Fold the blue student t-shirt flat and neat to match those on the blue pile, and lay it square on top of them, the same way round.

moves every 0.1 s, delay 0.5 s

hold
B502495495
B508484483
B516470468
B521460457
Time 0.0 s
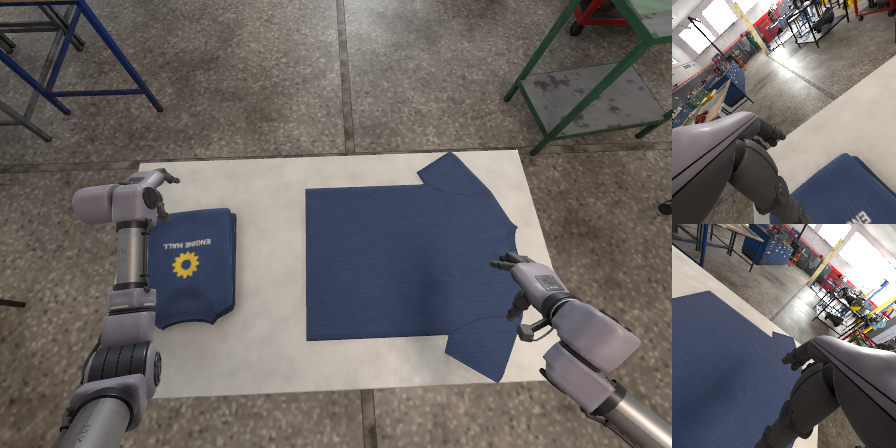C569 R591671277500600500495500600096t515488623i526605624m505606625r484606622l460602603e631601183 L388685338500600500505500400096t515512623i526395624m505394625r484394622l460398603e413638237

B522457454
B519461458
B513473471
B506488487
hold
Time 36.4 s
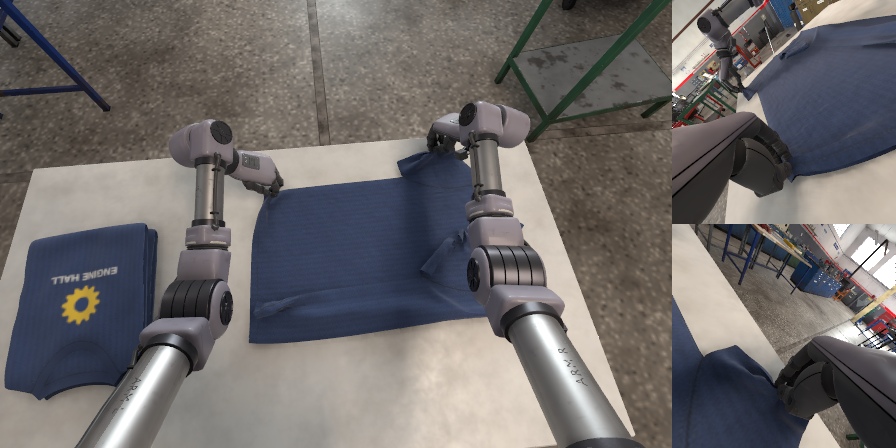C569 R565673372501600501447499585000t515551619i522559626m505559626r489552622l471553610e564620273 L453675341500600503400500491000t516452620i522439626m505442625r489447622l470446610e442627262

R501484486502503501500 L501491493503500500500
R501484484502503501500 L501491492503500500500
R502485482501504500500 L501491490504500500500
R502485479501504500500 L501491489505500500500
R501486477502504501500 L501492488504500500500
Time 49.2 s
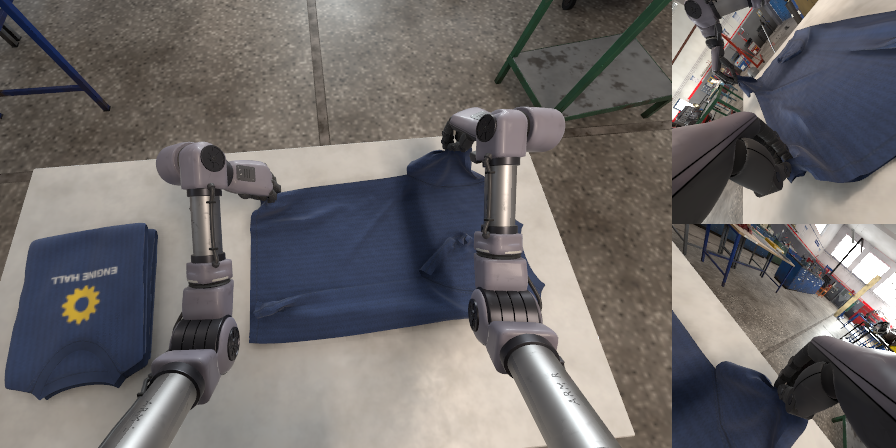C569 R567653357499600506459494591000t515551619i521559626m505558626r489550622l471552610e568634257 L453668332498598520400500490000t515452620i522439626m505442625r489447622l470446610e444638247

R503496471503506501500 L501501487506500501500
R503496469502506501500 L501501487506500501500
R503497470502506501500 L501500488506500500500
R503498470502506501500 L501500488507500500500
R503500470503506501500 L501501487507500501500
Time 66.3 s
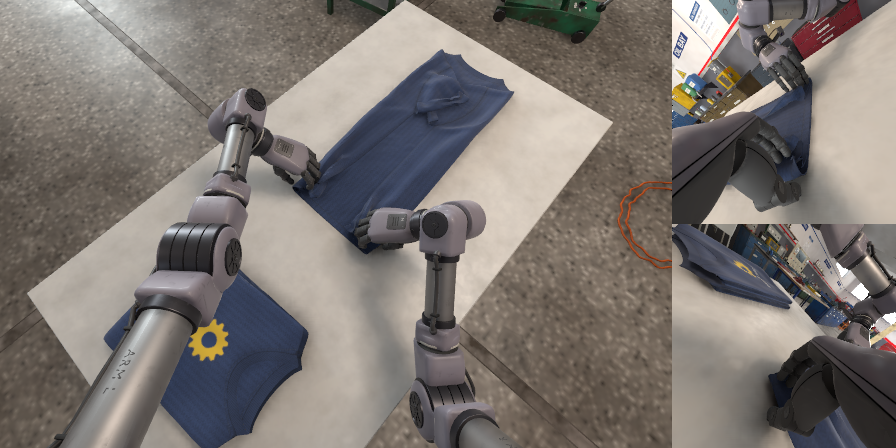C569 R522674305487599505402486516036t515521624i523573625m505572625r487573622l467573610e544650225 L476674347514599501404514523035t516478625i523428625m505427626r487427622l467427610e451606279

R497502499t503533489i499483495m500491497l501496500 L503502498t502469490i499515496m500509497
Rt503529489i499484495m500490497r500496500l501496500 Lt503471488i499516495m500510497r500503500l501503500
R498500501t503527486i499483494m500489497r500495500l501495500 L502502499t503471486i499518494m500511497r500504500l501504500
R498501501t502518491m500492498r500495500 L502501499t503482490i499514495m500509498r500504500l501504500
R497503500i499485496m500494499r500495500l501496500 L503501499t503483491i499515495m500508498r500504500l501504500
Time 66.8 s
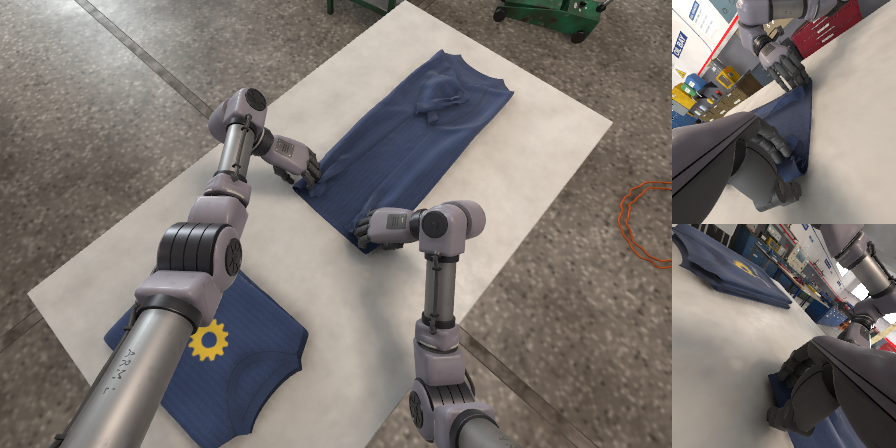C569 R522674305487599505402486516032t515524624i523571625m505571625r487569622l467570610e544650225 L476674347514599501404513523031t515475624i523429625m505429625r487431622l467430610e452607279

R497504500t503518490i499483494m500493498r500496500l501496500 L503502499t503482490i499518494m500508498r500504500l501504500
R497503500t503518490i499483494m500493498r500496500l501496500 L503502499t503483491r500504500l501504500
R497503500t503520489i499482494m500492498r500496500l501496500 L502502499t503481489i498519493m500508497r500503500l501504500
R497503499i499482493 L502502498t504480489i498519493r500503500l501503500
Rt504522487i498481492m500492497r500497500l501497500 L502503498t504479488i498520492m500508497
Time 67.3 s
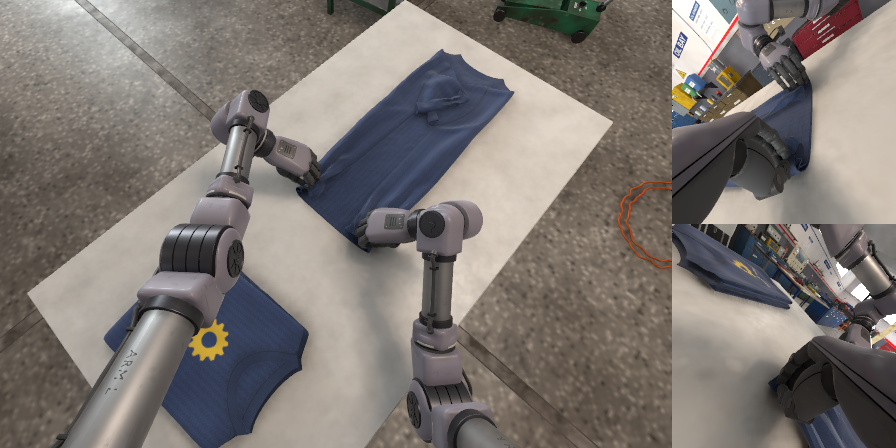C569 R520675305486599505402486516000t516549617i522560623m505559622r488562622l469563610e542649225 L478675346514599501404514523000t516450617i522439623m505441623r488438622l468437610e452608279

R498503499499500499500t504524486i498481492m500491496r500497500 L502503498m500509497r500502500l500502500
R498503499l500498500 L502502498t504479487i498521491r500502500
R497503498i498480492 L503502497t504478487m500510496l500502500
R498503498m500490496l500499500 Lr500502500
R499503498t504524485r500499500 L501503498i498522491
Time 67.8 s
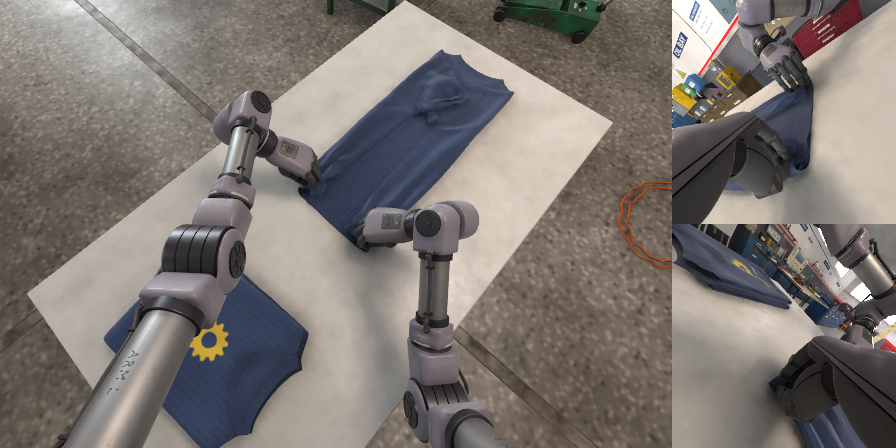C569 R519675306486599505402485516000t516548618i521558624m505557623r488557622l470558610e541649225 L479675346514599501404514523000t516450618i522440624m505442623r488442622l470442610e453608278

Rt504525485i498479491m500490496l500499500 Lt504477486m500510496l500501500
R500502498m500490496r500499500l500499500 Lr500501500
Rt504526485r500499500l500499500 Ll500501500
Ri498479490m500489495r500498500l500498500 Li498523490m500511495r500501500l500501500
Rt504527484i498478490 Lt504476485
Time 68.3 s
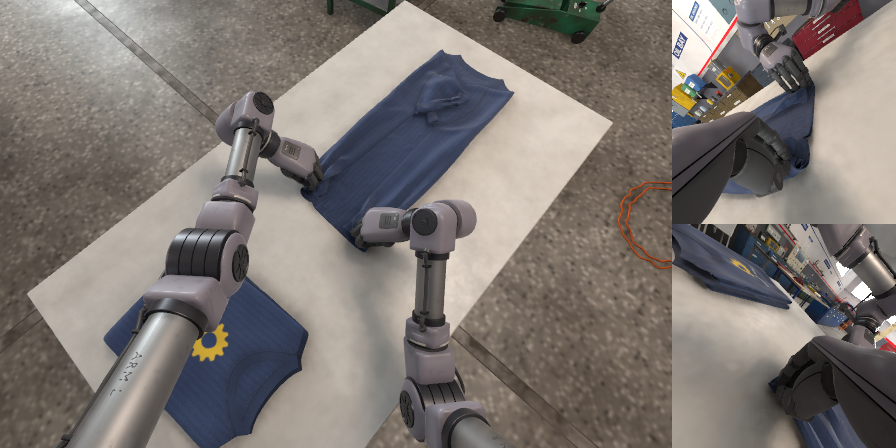C569 R518675306487599505402486516000t516548619i521558624m505557624r489554622l470556610e540649226 L480675346514599501404514524000t516449618i522440625m505443624r489445622l470444610e453609278

Lr500501500
hold
R500501498500501501500m500488495 L499500498498499499500
R499497497499502503500 L498497498496498498500
R499493497498503504500 L498494499495497497500
R500491499497504505500t505528483i498477490r500499500l500499500 L498490500495496497500l500501500
R500490500496505505500m500488494 L497489500495495497500i498524490
R500490498495505505500i498477489 L497490499494495497500
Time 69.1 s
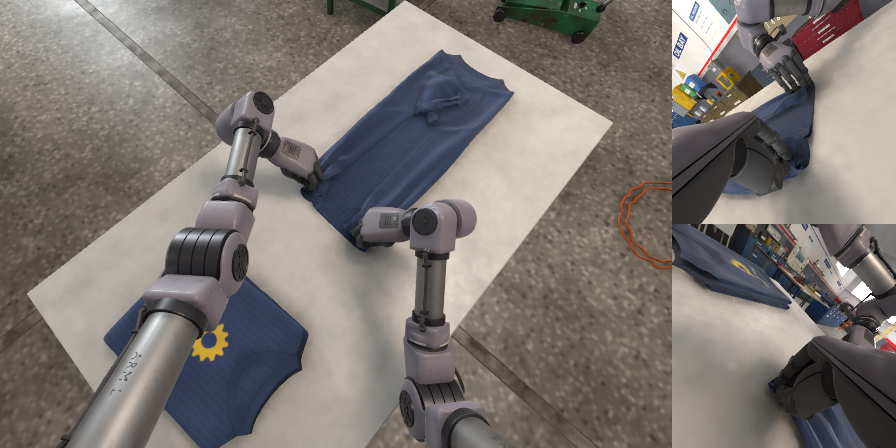C569 R518674306485599505403485517000t516549620i521558625m505556625r489552622l471553610e540649226 L480674345516599499404516522000t516449619i522440625m505443624r489447622l470445610e453608278

R499490498494505505500i498476489m500487494r500499500l500499500 L496491498492494498500
R499490499494505505500 L497490499492494498500t505475485m500511495r500501500
R499489499494506505500t505529482 L497489499492494498500i498524489
R499489498493507506500 L497488499491493498500l500501500
R498489498491508506500r500499500 L496488499489492499500t505474484m500512494r500501500
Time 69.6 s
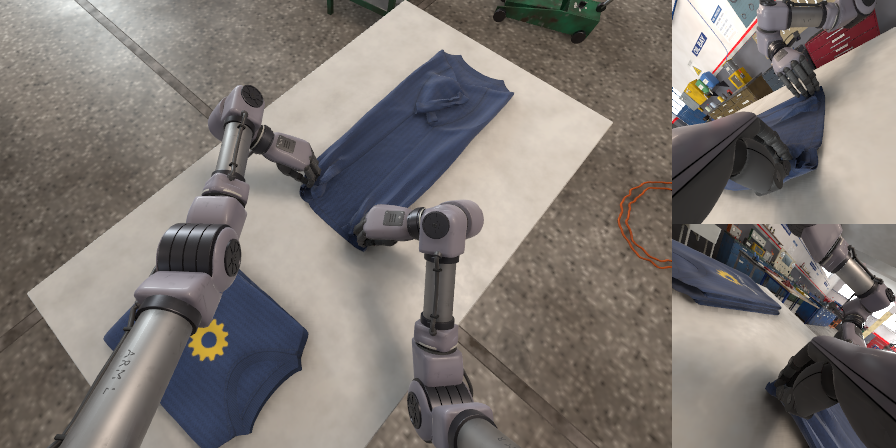C569 R518669304477597499406478527000t516549620i521557625m505556625r489551622l471552610e544650225 L479669345521597490403523512000t516450619i522441626m505443625r489447622l471446610e450607279

R498487498489509506500l500499500 L495488499487491499500i498525489
R498487498488509506500 L495487499486491499500
R498487497487510506500 L495487499486490500500m500513494r500502500
R497487497486510506500 L495487498485490500500l500501500
R497487496485510506500 L494487497484489500500
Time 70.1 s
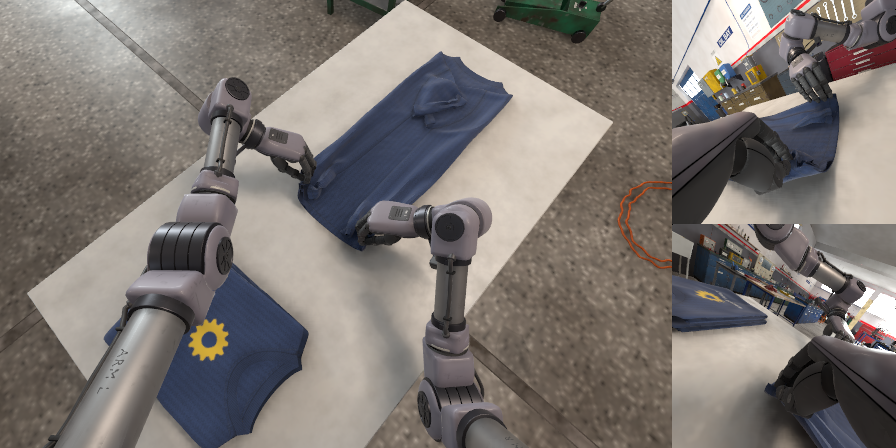C569 R517663303467594490412474540000t516549621i521557626m505556626r489550622l471552610e548650225 L477663344526594477403526497000t516449619i522440626m505443625r489447622l471447610e447606280

R497487497485511506500 L494487499484489500500t505474483i498526488r500501499
R498488497484511506500 L495488498483490501500
R498489497484510506500 L495488498484490501500
R498489497485510505500 L495489499485490501500
R498490496486509504500 L495490498485491502500
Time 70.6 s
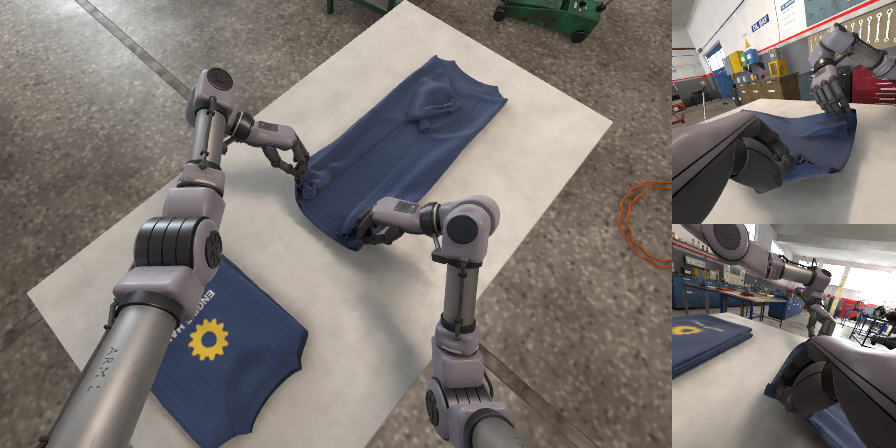C569 R515656301454585474425478562000t516549621i521557626m505556626r489550622l471551610e552650226 L475655342532585458407522471000t516449620i522440626m505443626r489449622l471448610e444605280

R498491497486509504500 L496491498485492502500
R498491498486509504500 L497491498486492502500
R498491497486508503500 L496491498486492502500
R498492497487508503500 L496492498487492502500
R498492498487508503500 L496492499487492502500
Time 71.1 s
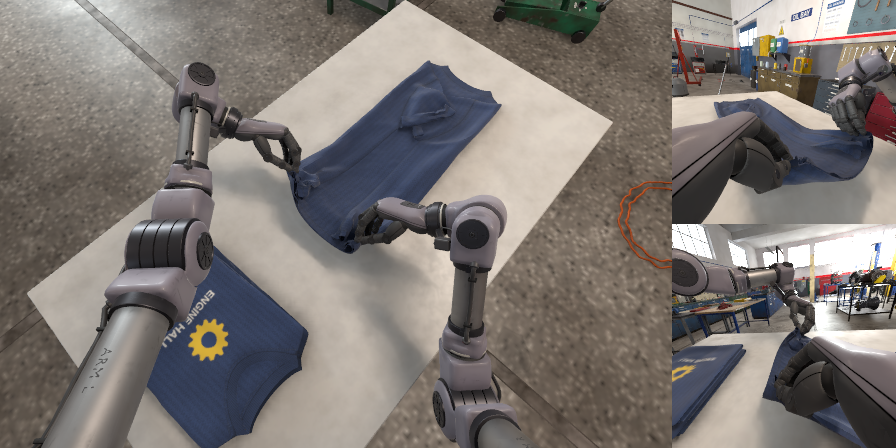C569 R513648299439569461441494581000t516549621i521557626m505556626r489550622l471551610e554651225 L472648340541569440414506448000t515449619i522440626m505443626r489449622l471448610e441605280

R498493497487508503500 L496493498486492502500
R498493497487508503500 L496493498486492502500
R498493497487508503500 L497493498487492503500
R499493497486508503500 L497493498487492503500
R499495498490506503500 L498495498490494502500
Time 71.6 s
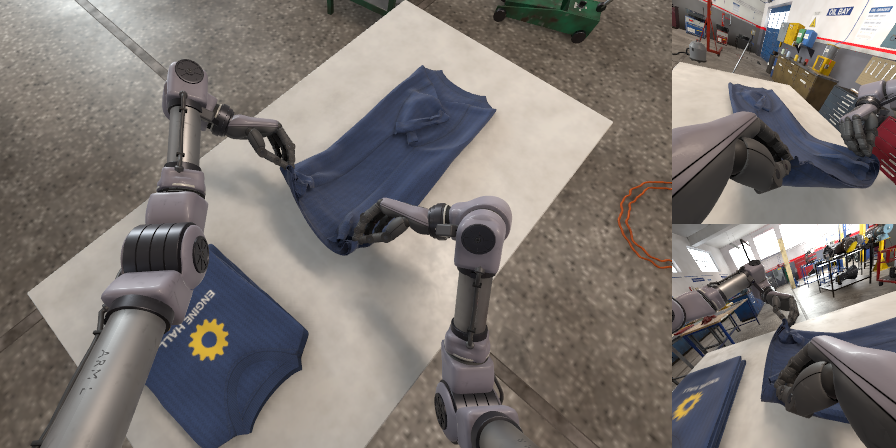C569 R512643297430555456453511588000t516549621i521557626m505556626r489550622l471551610e555651224 L471643339548555431423489438000t515449619i522440626m505443626r489449622l471448610e439607279

L498498499495497501500r500501500
R500500500499500500500m500486493
hold
Lm500513493
hold
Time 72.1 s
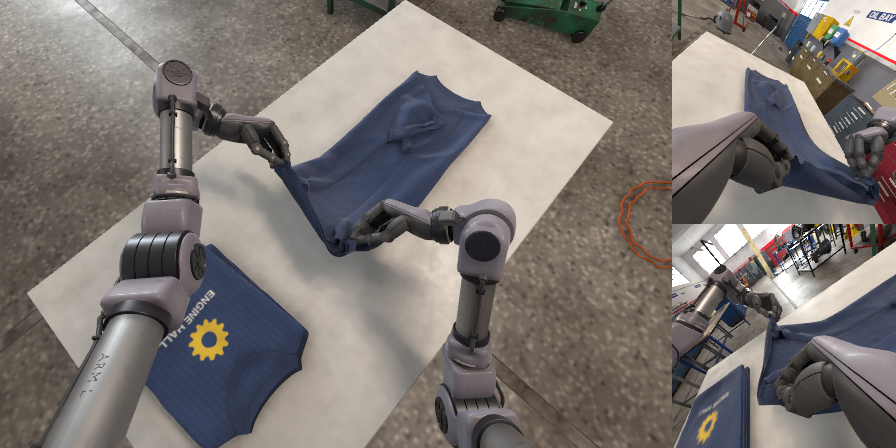C569 R511639296420540455465529589000t515549621i521557626m505556626r489550622l471551610e555651222 L469639338556540427433470432000t515449619i522440626m505443626r489449622l471448610e437611277

hold
hold
hold
hold
hold
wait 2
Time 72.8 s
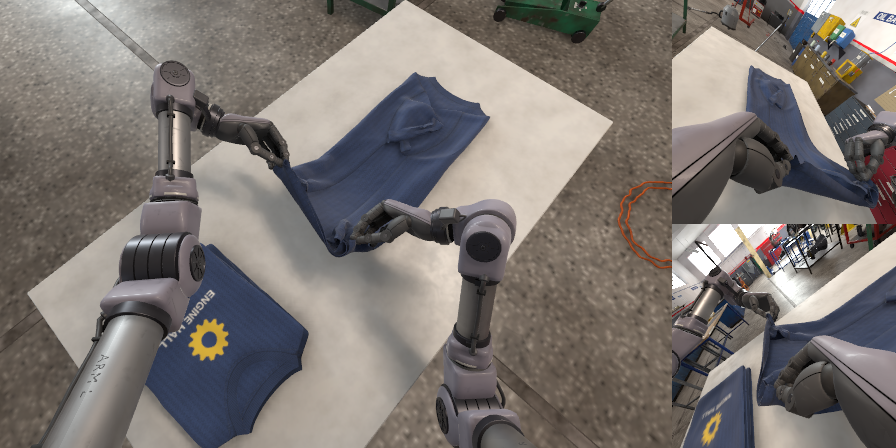C569 R511639296420540455465530589000t515549621i521557626m505556626r489550622l471551610e555651223 L469639338556540427433470432000t515449619i522440626m505443626r489449622l471448610e437611277

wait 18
B500499500
B503497500
B508492501
B514485501
L502499502 B519479502
B524474502
B529469502
B534464503
B537460504
B540457504
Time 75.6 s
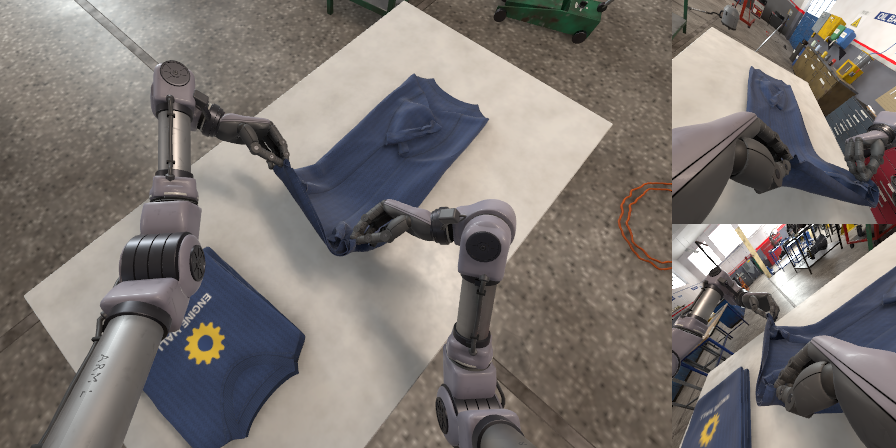C569 R517641299420540455465530589000t515549621i521557626m505556626r489550622l471551610e561653225 L475641341556540427433469432000t515449619i522440626m505443626r489449622l471448610e443613280

B543454503
B544452503
B546451504
B547450504
B548448504
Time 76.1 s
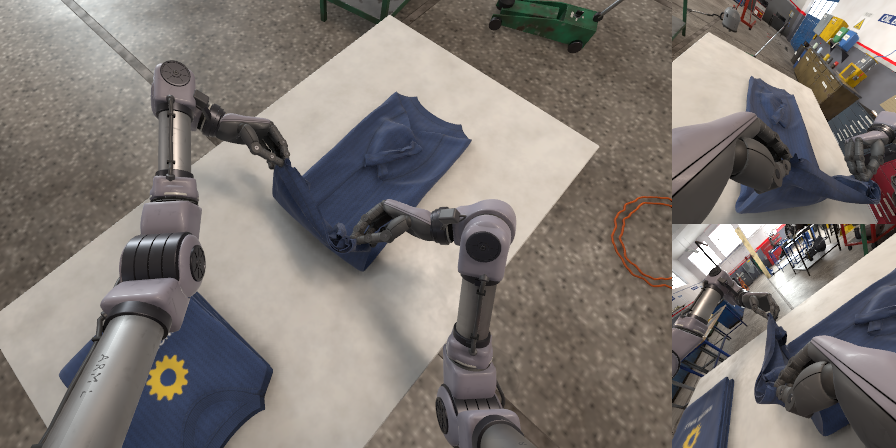C569 R515640302420540455464530589000t515549621i521557626m505556626r489550622l471551610e560652229 L473640344556540427433469432000t515449619i522440626m505443626r489449622l471448610e441611283

B547449504
B546451504
B543454504
B541456504
B538459503
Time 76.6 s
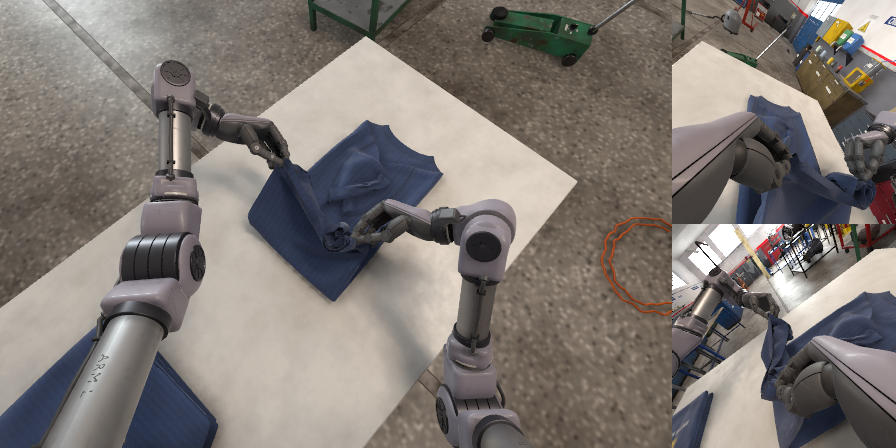C569 R519643299420540455465530589000t515549621i521557626m505556626r489550622l471551610e566655229 L477643341556540427433469432000t515449619i522440626m505443626r489449622l471448610e448615283

B534463503
B530468503
B525473502
B521478501
B516483501
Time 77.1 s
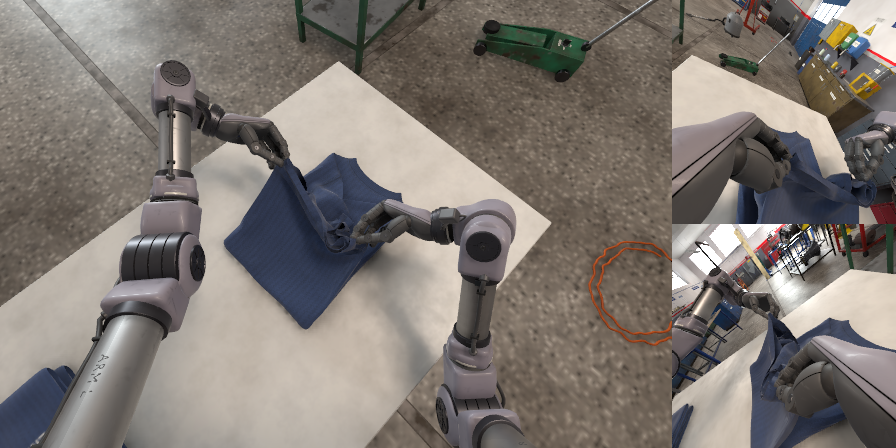C569 R515641301421540454464530588000t515549621i521557626m505556626r489550622l471551610e562653230 L473640343556540428434470432000t515449619i522440626m505443626r489449622l471448610e443612284

B509489501
B504495501
hold
hold
hold
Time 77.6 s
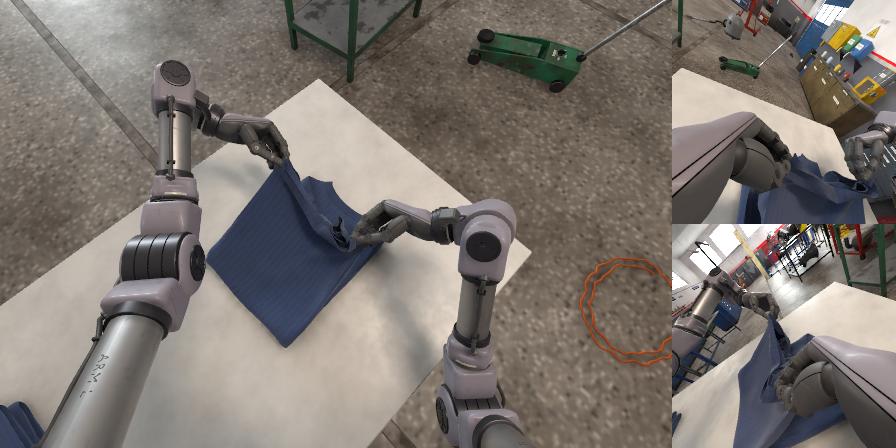C569 R511640298420540455465530589000t515549621i521557626m505556626r489549622l471551610e556652225 L470640341555540427433470432000t515449619i522440626m505443626r489449622l471448610e438612280

hold
hold
hold
hold
hold
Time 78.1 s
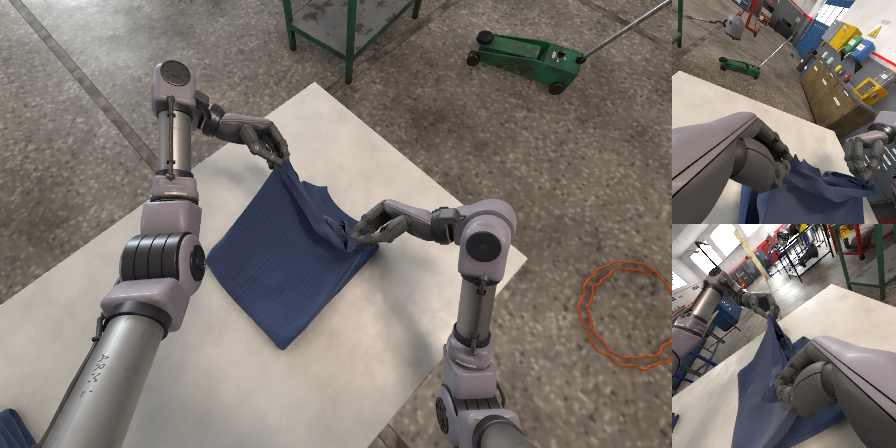C568 R509640299420540455465530589000t515549621i521557626m505556626r489549622l471551610e554652226 L468640341556540427433469432000t515449619i522440626m505443626r489449622l471448610e435612280

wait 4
R501501500497502500500 L500501501497498501500
R501503501493504500500 L501503501494496502500
R501504501492505500500 L501504501493496503500
R502504501492506500500 L501505501493495504500
R502505501491507500500 L501504502492494504500
R503506501489507500500 L501505501491494504500
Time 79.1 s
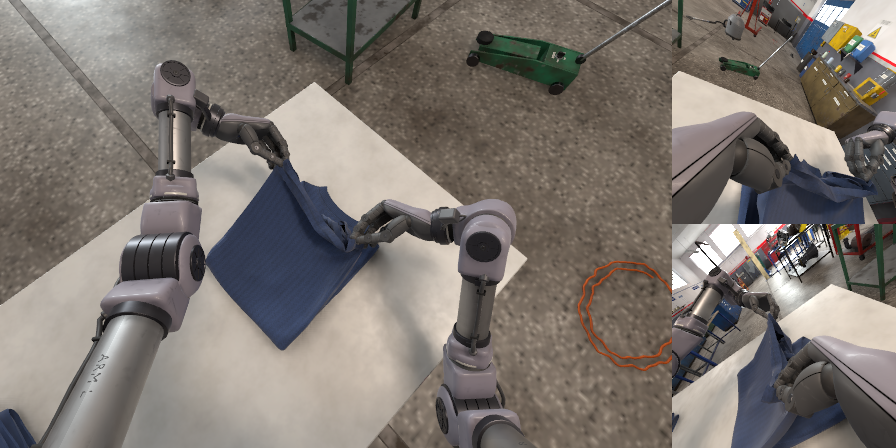C568 R509640299420540455465530589000t515549621i521557626m505556626r489549622l471551610e554652226 L468640342556539427434469432000t515449619i522440626m505443626r489449622l471448610e435612280

R503506501488508500500 L501506501490494505500
R503505502488509499500 L501506502489493505500
R503505501488510499500 L502506502489493506500
R503506501488511500500 L501506502489493506500
R503507501487511500500 L502506502489492506500
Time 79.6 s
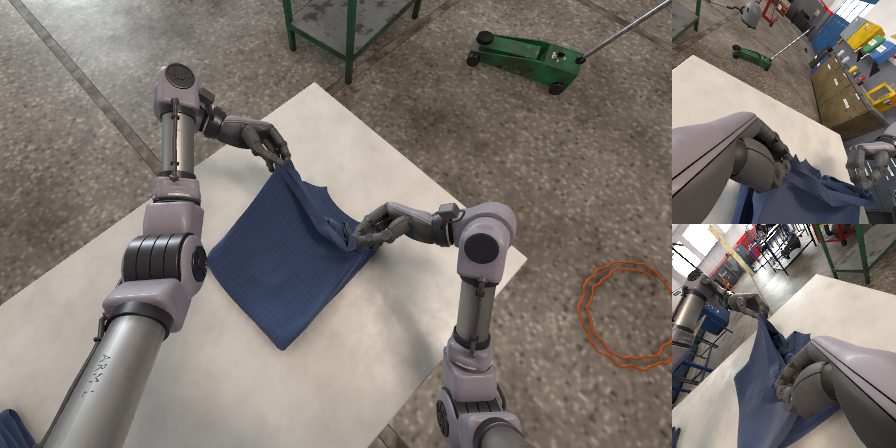C568 R510642300415532458474545586000t515549621i521557626m505556626r489549622l471551610e555652224 L469642342561533428443455431000t515449619i522440626m505443626r489449622l471448610e436612280

R503507501487511500500 L502507502488492507500
R503507501487511500500 L501507502489492507500
R504507501487512500500 L501506502489492507500
R503507501488512500500 L501507501489491507500
R503506501489511501500 L501507501490492506500
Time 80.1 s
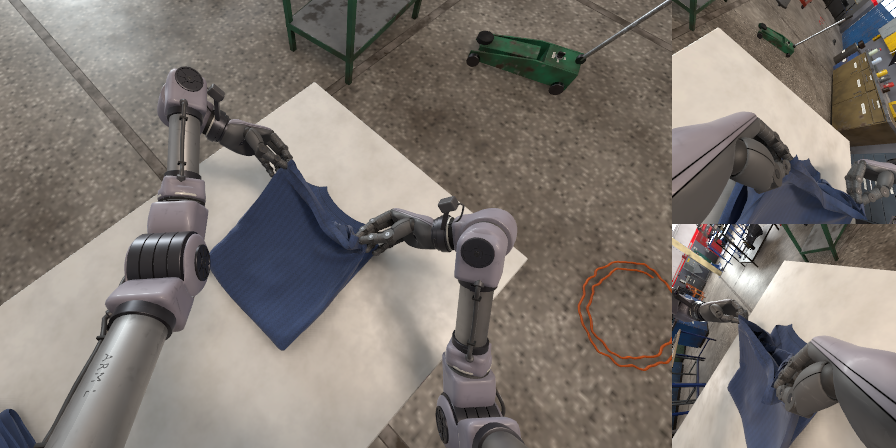C568 R512646301408523469491566575000t515549621i521557626m505556626r489549622l471551610e554652222 L470645343568524431459434437000t515448619i522440626m505443626r489449622l471448610e438612281

R503506501489510501500 L501507501491492506500
R503507501489510500500 L502506502492493506500
R502507500490509500500 L501507501492493505500
R502507500491509500500 L501507501493493505500
R502507500491509500500 L501507500493493505500
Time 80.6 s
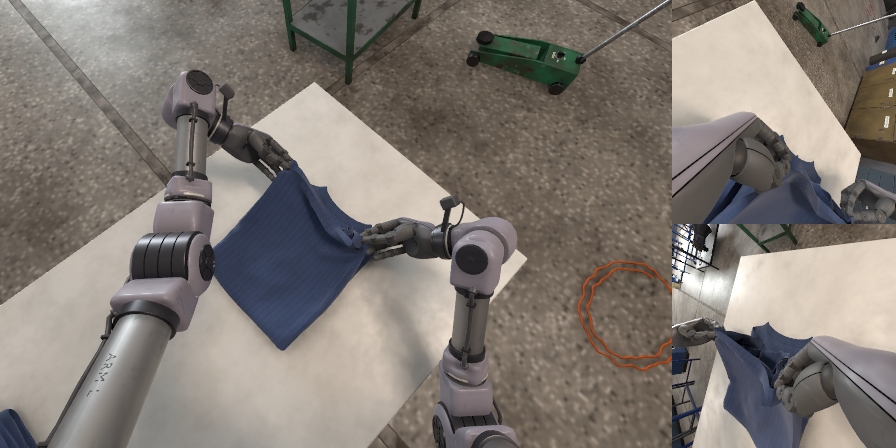C568 R513649302402516485505582557000t515549621i521557626m505556626r489549622l471551610e552653218 L471649344576519438478418448000t515448619i522440626m505443626r489449622l471448610e439612280

R502506500492508501500 L501507501493494505500
R502506501492508500500 L501507501494494505500
R502507501492508500500 L501506501494493505500
R502507500492508500500 L500507500494493505500
R502508499492508501500 L501507501494494505500
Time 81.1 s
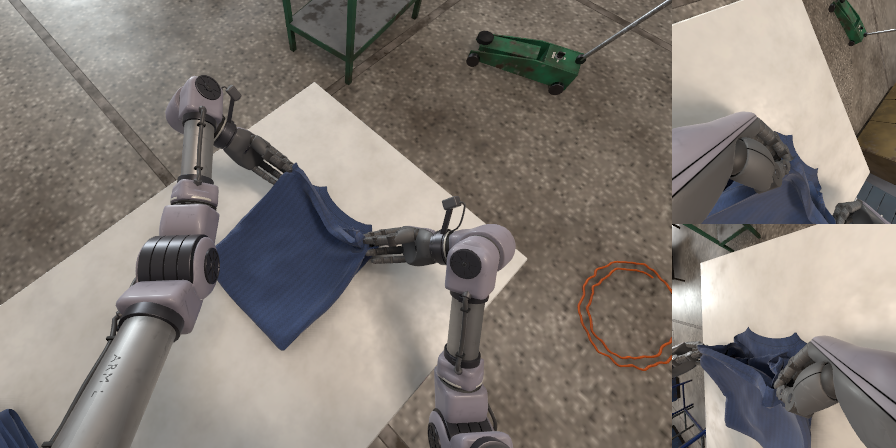C568 R515652303401514499513590541000t515549621i521557626m505556626r489549622l471551610e549653216 L471652345582518445492410458000t515448619i522440626m505443626r489449622l471448610e441614280

R502508500493508501500 L502507501494494505500
R502507501493508500500 L502507501494494504500
R501507500493508500500 L501507500495494504500
R501507500493508500500 L500507501496494505500
R502507500494507500500 L501508500496494504500
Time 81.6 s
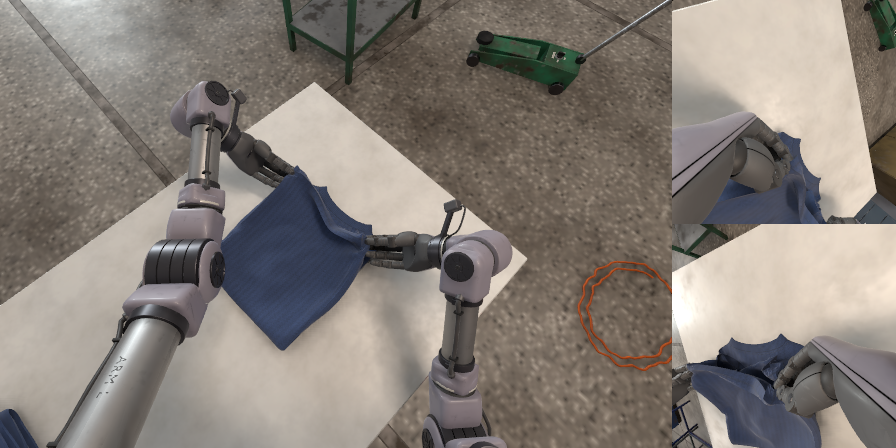C568 R516656304402514512517596524000t515549621i521557626m505557626r489549622l471551610e547653214 L472656346586520453505405469000t515448619i522440626m505443626r489449622l471448610e443614279

R502508500494507500500 L501508500496494504500
R501508500494507501500 L501507501496495504500
R501507500495506501500 L501507501496495504500
R501505500497503500500
R500502500
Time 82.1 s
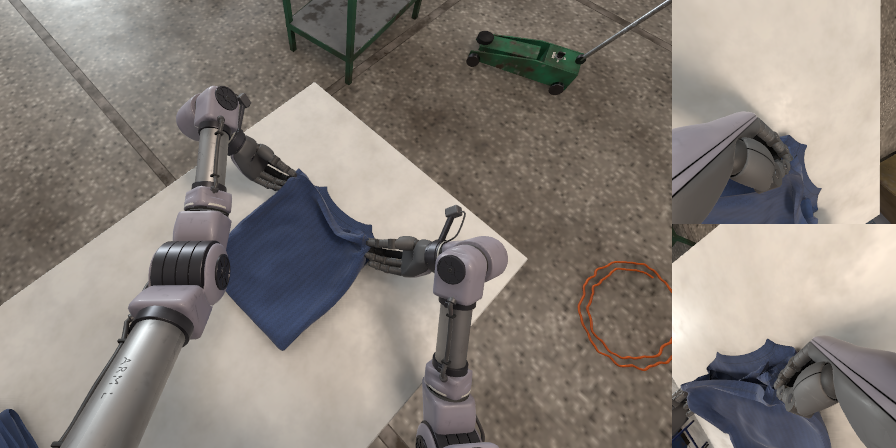C568 R517660304404516524518598509000t515549620i521557626m505557626r489549622l471551610e544652212 L473660347589523461516403479000t515448619i522440626m505443626r489450622l471448610e445616278

hold
hold
L500500500
hold
hold
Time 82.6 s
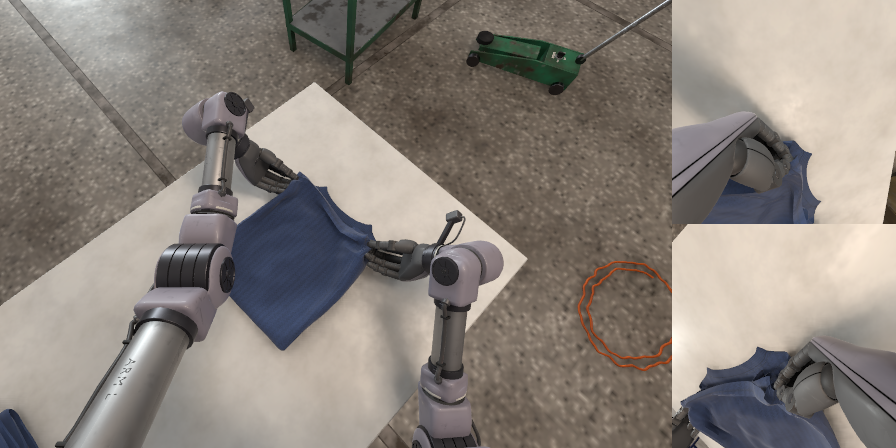C568 R517664305407517532518598499000t515549620i521557626m505557626r489549622l471551610e542652211 L473664347591526467523403487000t515448619i522440626m505443626r489450622l471448610e446616278

hold
R502500499498503500500 L500501501498499501500
R504500498496506500500 L500502502497497502500
R505501497496507500500 L501502502497497502500
R504501497496506500500 L501502502498497502500
R504500498497505500500 L501501502498497502500
R503500499498504500500 L500501502498498501500
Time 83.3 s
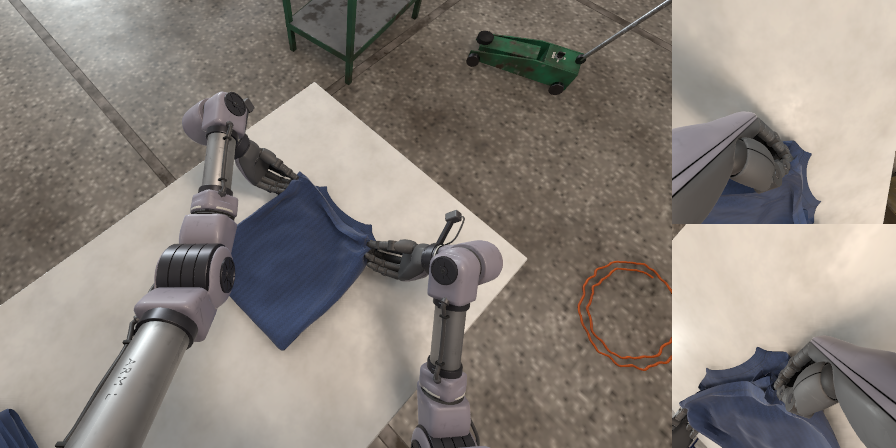C568 R517664305407517532518598499000t515549620i521557626m505557626r489549622l471551610e542652210 L473664347591526467523403487000t515448619i522440626m505443626r489450622l471448610e446616278

R502500499498502500500
R502500499499501500500m500486493 L499500501t505476484
R502499499t504520489i499482492m500490495r500502500l500502500 Lt503484491i498520492m500509495r500498500l500498500
Rt502503499i499491497m500495497r500505500l499505500 L500499501t501501501i499510497m500504498r500495500l499496500
R501499499t500486504i500502500m500503499r499511500l497513501 Lt500517505i500500499m500497499r499492500l498491500
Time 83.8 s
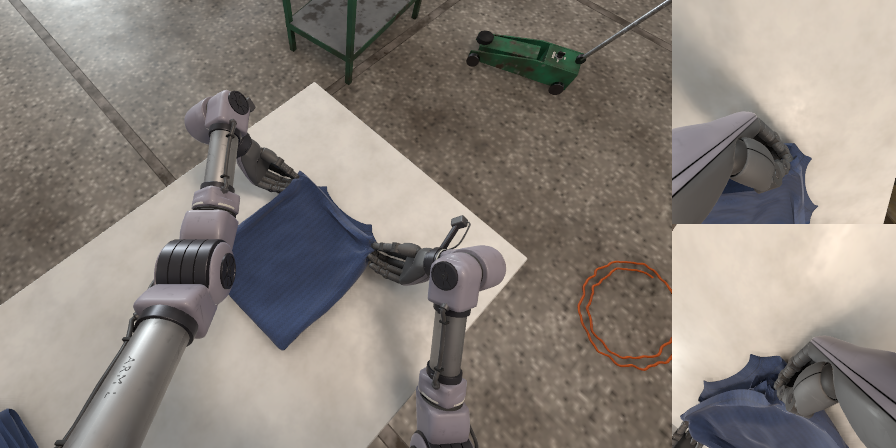C568 R520664304411520541518598490000t515549620i521557626m505557626r489549622l471551610e541652208 L474665349592527471527404493000t515448619i522440626m505443626r489450622l471448610e446614279

R501498499t500487504i500499500m500500499r499506500l499507500 L499498501t500517505i500503499m500500499r500495500l499495500
R501498499t501483504i500503499m500502499r499506500l499505499 Lt500522506i500500499m500496499r499494500l499495500
R501498500t500493501i500501500m500501500r500501500l500499499 L499498500t500510502i500499500m500498500r500497500
R501498500t500495500i500505500m500504500r500504500l499503500 Lt500506500i500495500m500495500r500495500l499495500
R501498500t500501499i500501500m500501500r500501500l500501500 L499499501t500499499i500498500m500499500r500498500l500498500
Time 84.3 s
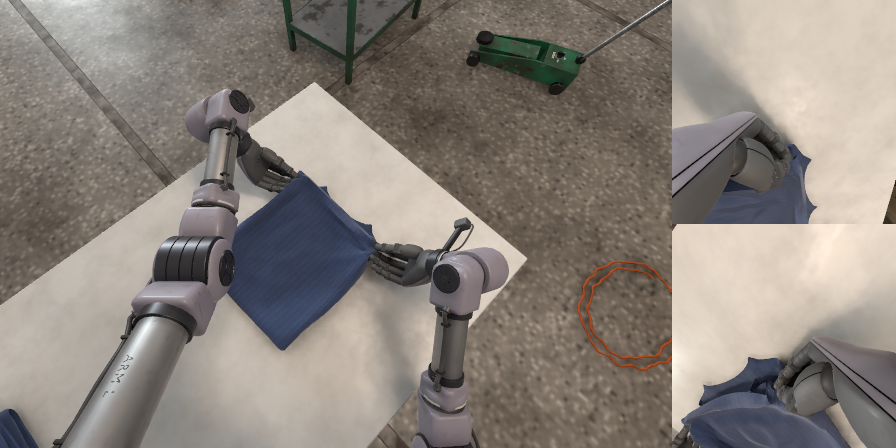C568 R521664303412520542517598489000t515548621i521557626m505557626r489552622l471554610e542652208 L473664349592527471527404494000t515448619i522440626m505443626r489447622l470446610e446613280

R502498499t500498500i500504500m500504500r500504500l499504500 L499499501t500502499i500496500m500496500r500496500l499496500
R504498498t500499500i500501500m500501500r500502500l500502500 L497498502t500501500i500498500m500498500r500498500
R506499497t500495500i500505500m500505500r500505500l499505500 L495499502t500504500i500495500m500495500r500495500l499495500
R507499496501498500500t500499500i500501500m500501500r500501500l500501500 L494499503t500502500i500498500m500498500r500498500l500498500
R508499496t500496500i500504500m500504500r500504500l499504500 L493499503501500500500t500503500i500497500m500497500r500497500l499497500
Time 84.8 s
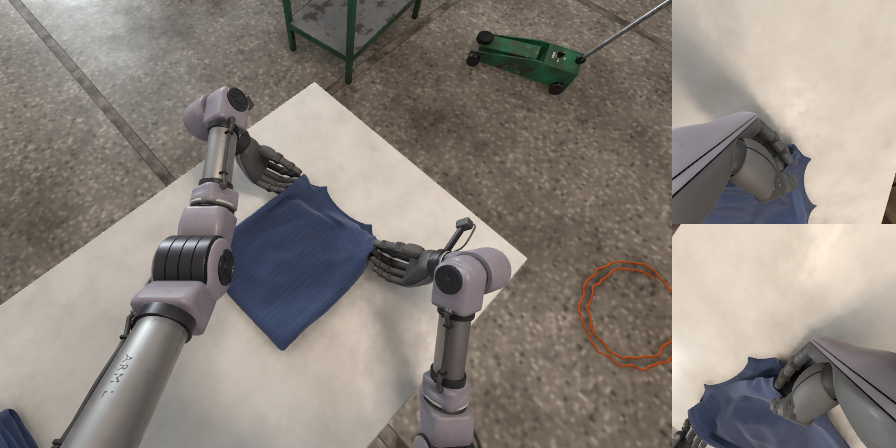C568 R521663303412520542517598489014t515532624i522561625m505561625r488561622l469562610e543652208 L473664349592527471527404494015t515469624i522438625m505438625r488438622l469437610e446613280

R509499495501498500500t500497500i500503500m500503500 L491498504r500498500
R510499494502497500500 L489499504501501500500
R512499494502497500500 L488499505502501500500
R513499494502497500500 L488500505502501499500
R512499493502496500500 L489499504
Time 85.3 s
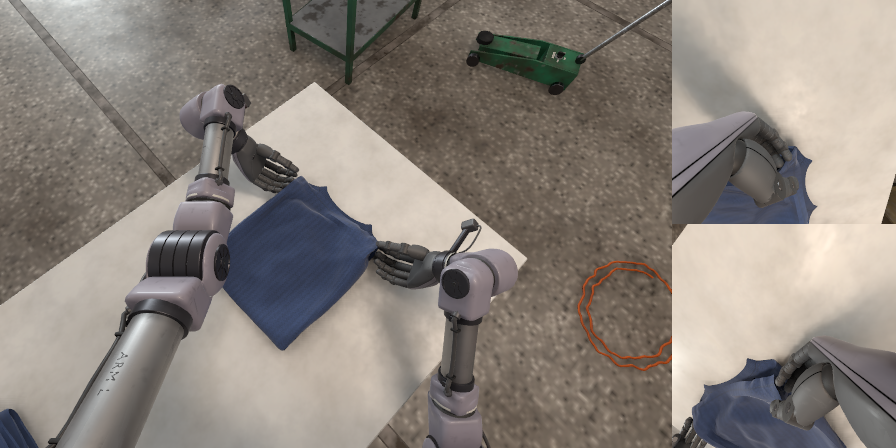C568 R524662302411520541518598490020t515530624i522564625m505564625r488564622l468565609e550653206 L471663351592527471527404494022t515472624i522434625m505434625r488434622l468433610e444610282

R507499496 L492499503501500500500
hold
hold
hold
R499499501503496498500 L502498499503504499500
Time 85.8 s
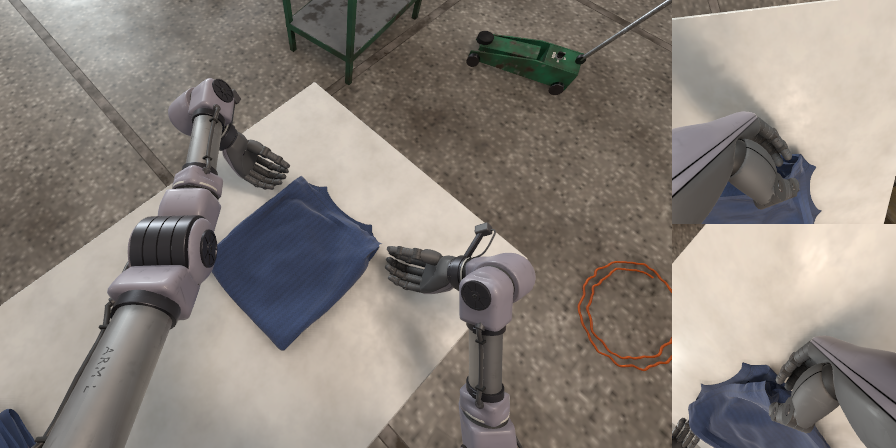C568 R531661298409519536518598495026t515527624i522567625m505567625r487567622l468568609e566652202 L464662353592527470525404490025t515473624i522433625m505433625r487432622l467431610e440600287

R497497501507492497500 L503496498506508498500
R496496501508490497500 L504495498507510497500
R496496501508490498500 L504495497507510497500
R496496502508490498500 L503495498508510497500
R496496501509490497500 L504496497508510496500
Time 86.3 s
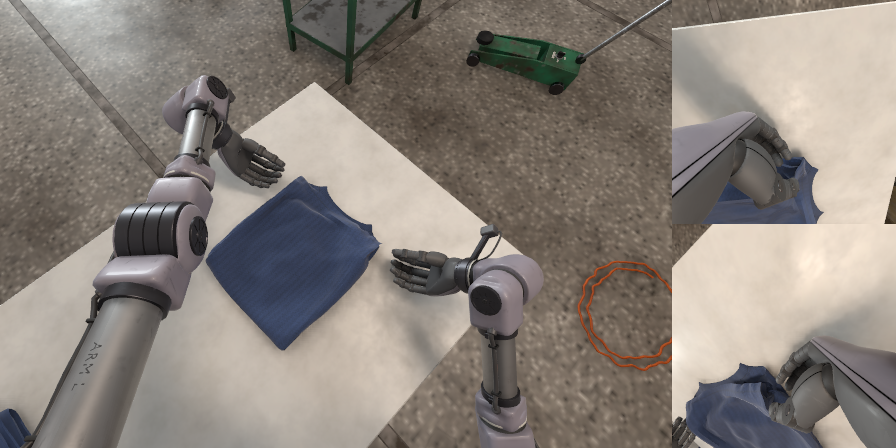C568 R531661298408519535519598496026t515526624i522567625m505567625r487567622l468568609e567652202 L463662353591528470525404489025t515473624i522433625m505433625r487432622l467431610e440600287

R495496501509490497500 L504495497508510496500
R495496501509489497500 L503496497508511497500
R496496500509489497500 L503496497508511497500
R497496501510488497500 L504495498509511496500
R496497501510488497500 L503496497509511496500
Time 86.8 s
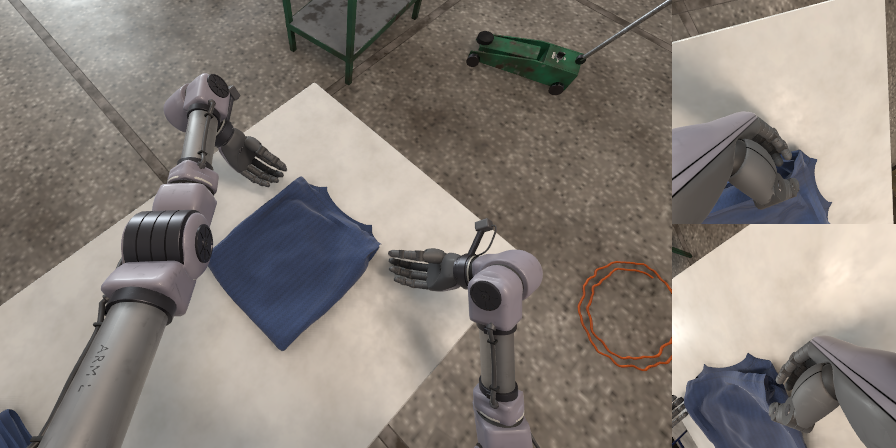C568 R529659297404520520523596515026t515526624i522567625m505567625r487567622l468568609e566652205 L465660351586528457516406471025t515473624i522433625m505433625r487432622l467431610e441603285

R496497500510488496500 L503495497509512497500
R496496500510488496500 L503495497509512497500
R496496501510488497500 L503495497510512496500
R496497501511488497500 L503497496510512496500
R496497500511488497500t500499500i500501500m500501500r500501500l500501500 L503497496510512496500t500502500i500499500m500499500r500499500l500499500
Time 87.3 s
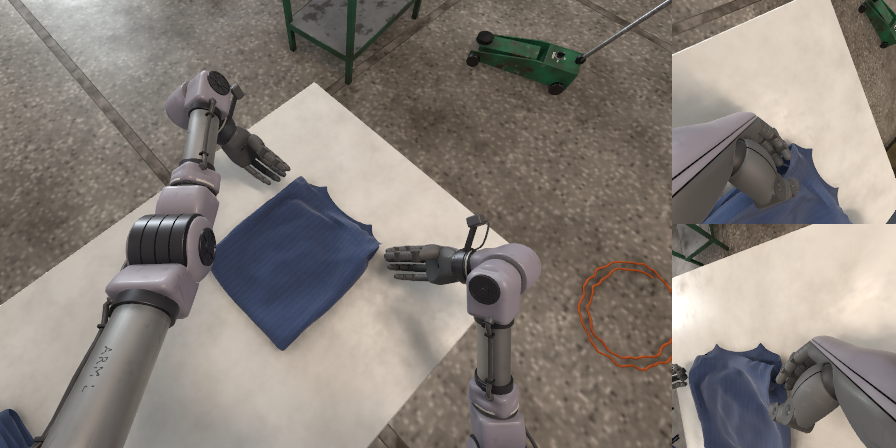C568 R527657297403523503523590537026t515526624i522567625m505567625r487567622l468568609e564652208 L467658349578530445502411454025t515473624i522433625m505433625r487432622l467431610e442605284

R496497500511487497500 L503497497510513496500
R497497501511487496500i500501500m500501500r500502500l500502500 L503497498510513496500t500502500i500498500m500498500r500498500l500498500
R497498501511487496500t500498500i500502500m500501500 L503496498511513496500
R497499500511487497500m500502500 L502497497511512496500t500502500i500498500m500498500r500498500l500498500
R497499500512486497500t500498500i500502500r500502500l500502500 L502498496511513496500
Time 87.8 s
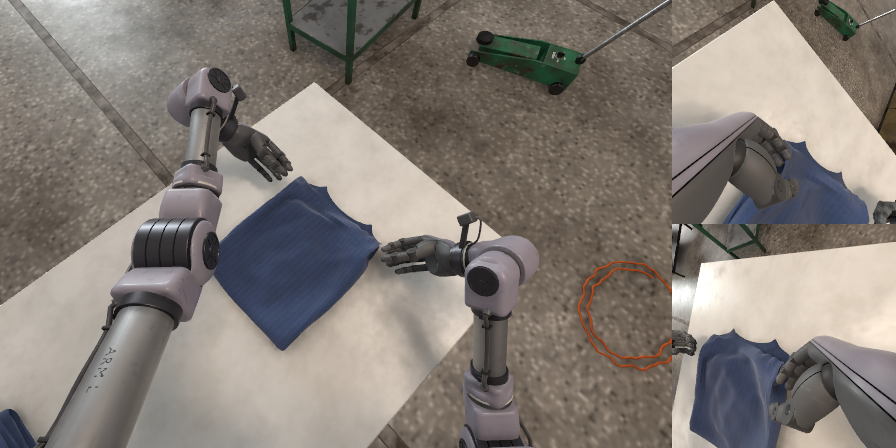C568 R524655297406532485516578561026t515526624i522567625m505567625r487567622l468568609e562653211 L468655347565538434483423439025t515473624i522433625m505433625r487432622l467431610e443607284

R497498501512486496500 L502498497511513496500t500502500i500498500m500498500r500498500l500498500
R497498501512487496500t500498500i500502500m500502500r500502500l500502500 L502498498511513495500
R498499501512487497500 L501499498511513495500t500502500i500498500m500498500r500498500l500498500
R498500501512486497500t500498500i500502500m500502500r500502499l500502500 L501500497511513496500
R498500501512487497500 L502500498511512496500t500502500i500498500m500498500r500498500l500498500
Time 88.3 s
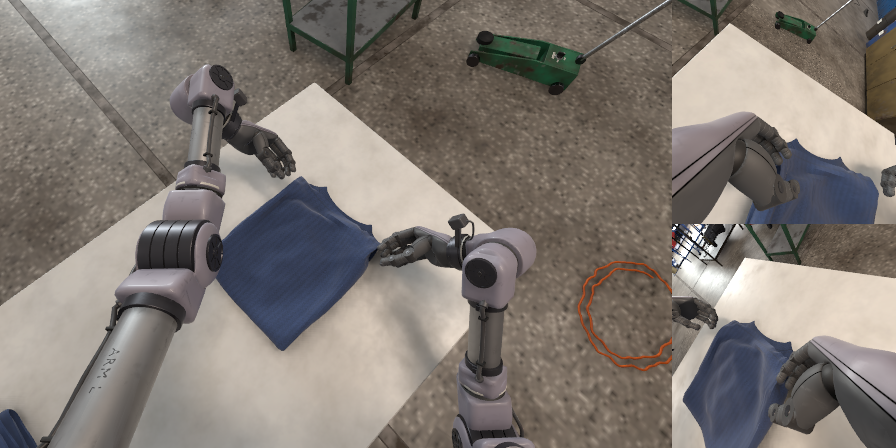C568 R523655296415543470503562579030t515524624i523570625m505570625r487570622l467570609e560653215 L469654345551548428461438432030t515476624i523430625m505430625r487430622l467429610e444607283

R498500502512487497500t500498500i500502500m500502500r500502500l500502500 L502500499511512496500
R498500502512486496500i500501500 L502500498512513496500t500502500i500498500m500498500l500498500
R498500502512486496500t500497500i500502500m500502500r500502500l500502500 L502500499512513496500r500499500
R499501502513487497500t500498500i500501500 L502501499511513496500t500502500i500498500m500498500r500498500l500498500
R499501502512487497500t500498500i500502500m500502500r500502500l500502500 L502501499511512496500t500502500
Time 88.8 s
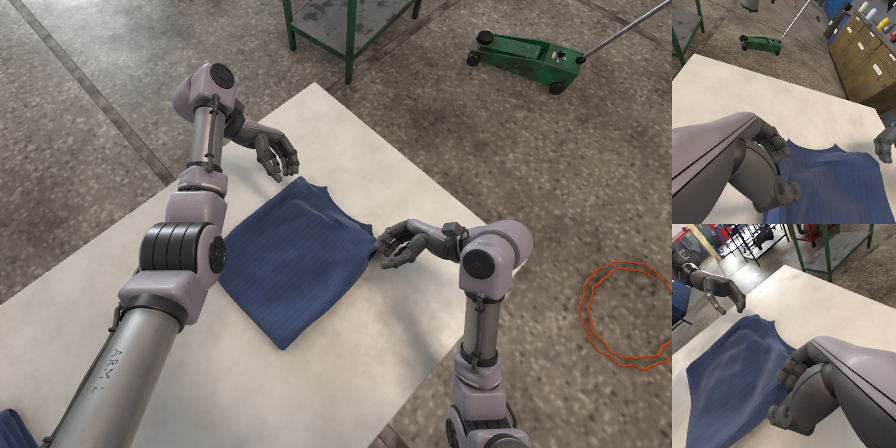C568 R522655297426555461487544589035t515522624i523572625m505572625r487572622l467572609e557653219 L469654344538558429442455432035t515478624i523428625m505428625r487427622l466427610e444608283

R499501502512487497500 L502501499512512496500t500502500i500498500m500498500r500498500l500498500
R498502503512487497500t500498500i500502500m500502500r500502500l500502500 L501501500512513496500t500502500
R499502503512487497500 L502501500511512496500t500502500i500498500m500498500r500498500
R499501504512487497500t500498500i500502500m500502500r500502500l500502500 L502501500511512496500l500499500
R499501504512487497500i500501500m500501500r500501500 L502502500511512496500t500502500i500498500r500498500l500498500
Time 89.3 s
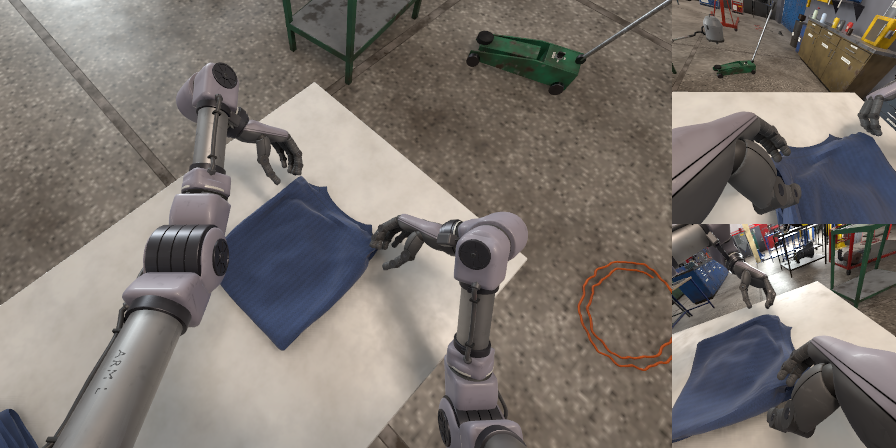C568 R522656298440569459466524591040t515520624i523574625m505574625r487575621l466575609e554652222 L470655344527571435423475441040t515480624i523425625m505425625r487425622l466424610e445609282

R499502504512488497500t501498500i500502500m500502500r500502500l500502500 L502502501511511496500m500499500
R499502504512488498500i500501500m500501500r500501500 L502502501511511496500t500502500m500499500
R499502504512487498500t500497500i500502500m500502500r500502500l500502500 L502502501511511496500t500502500i500498500m500498500r500498500l500498500
R500502504512488497500t500498500 L502502501511511497500
R499502505511489497500 L502502501511511497500i500499500r500499500
